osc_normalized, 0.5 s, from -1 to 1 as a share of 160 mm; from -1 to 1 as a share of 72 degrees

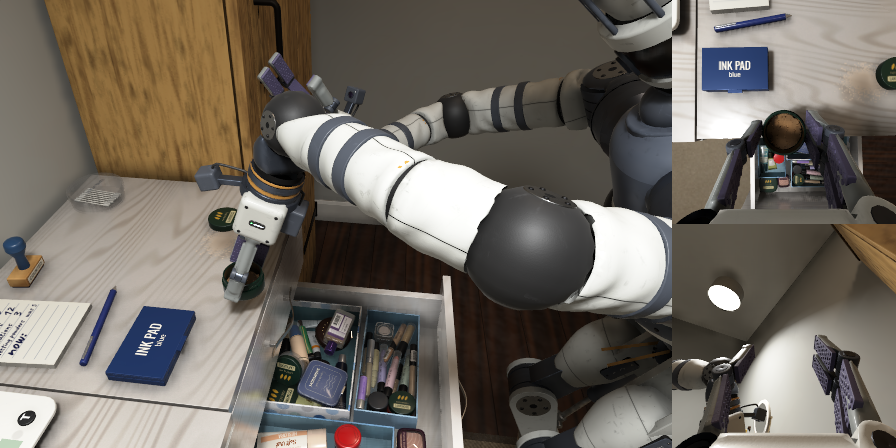R 548 -43 547, 33 47 82, 82 -57 0, 74. L 590 145 357, 34 -1 -94, -1 -100 1, 54. Camera 409 630 812, 10 -80 -60, -99 -12 1

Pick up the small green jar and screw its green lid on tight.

[-0.454, -0.146, -0.488, 0.239, -0.160, -0.032, -0.23, -0.274, -0.407, 0.468, -0.014, 0.014, -0.195, 0.20]
